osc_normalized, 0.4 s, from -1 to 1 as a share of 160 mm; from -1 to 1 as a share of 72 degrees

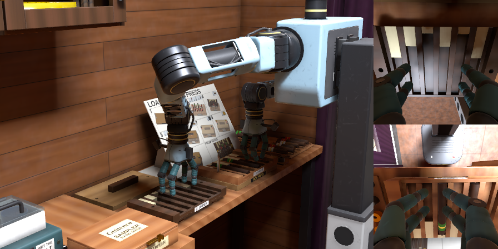R 284 -83 65, -4 1 -100, 1 100 1, 23, tips 19 -20 131, 19 20 131, -19 20 131, -19 -20 131. L 334 284 60, 0 0 -100, -1 -100 0, 86, tips 19 51 131, 19 -51 131, -19 -51 131, -19 52 131. Base. Camera -542 1417 617, 58 -78 -25, -80 -60 -1

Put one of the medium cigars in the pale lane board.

[0.000, -0.641, -0.001, 0.000, -0.012, 0.000, 0.56, 0.000, 0.000, 0.000, 0.000, 0.007, 0.000, 0.000, 0.000, 0.000, 0.000, 0.000, 0.000, -0.001, -0.005, 0.002, 0.000, 0.000, 0.000, -0.55, 0.000, 0.000, 0.000, 0.000, 0.000, 0.000, 0.000, 0.000, 0.000, 0.000, 0.000, 0.000, 0.000, 0.000, 0.000]
